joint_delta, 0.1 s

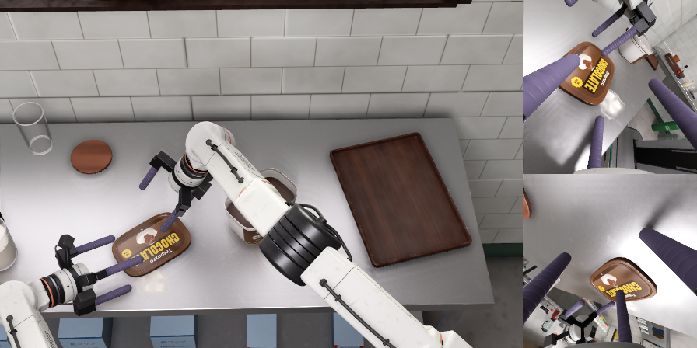R joints 115 -8 -28 59 83 -67 -4, 838 -235 37, 31 35 -88, -20 -88 -42, 116. L joints 84 3 68 19 30 -97 -16, 778 -64 61, -17 -92 -35, -62 -17 77, 116. Torso joints 642. Camera 82 265 1463, 38 -41 -83, -73 -69 1

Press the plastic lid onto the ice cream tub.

R500498501499499501504500 L499495501499501501502501
